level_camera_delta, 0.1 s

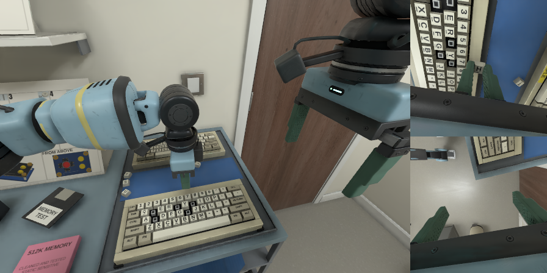R 175 170 190, 0 100 -1, -22 0 97, 110. L -51 337 284, 0 100 0, -12 0 99, 17. Camera 401, 0 57 82, 100 0 0

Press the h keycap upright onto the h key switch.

R500500500 L503499480499549500493
